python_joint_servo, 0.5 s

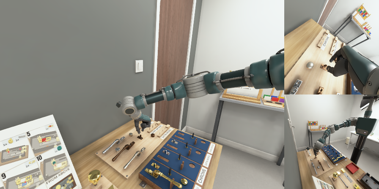R joints 68 26 -89 53 53 -98 135, 619 -270 49, -1 0 -100, -22 -98 0, 6, tips 15 32 124, 16 62 126, 6 44 74, -10 40 66, -22 39 60. Torso joints 836. Base. Camera 302 313 484, 45 -84 -30, -88 -48 1
arm.servo_j([1.192, 0.448, -1.557, 0.933, 0.916, -1.707, 2.349])
arm.gripper.move(0.006)
arm.move_thumb(0.015, 0.032, 0.124)
arm.move_index(0.016, 0.062, 0.126)
arm.move_middle(0.006, 0.044, 0.074)
arm.move_ring(-0.010, 0.040, 0.066)
arm.move_little(-0.022, 0.039, 0.060)
torso.move(0.836)
base.move(0.000, 0.000, 0.000)

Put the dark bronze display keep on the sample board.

arm.servo_j([1.166, 0.421, -1.554, 0.881, 0.903, -1.675, 2.363])
arm.move_index(0.015, 0.062, 0.126)
arm.move_middle(0.006, 0.044, 0.073)
arm.move_little(-0.021, 0.039, 0.059)
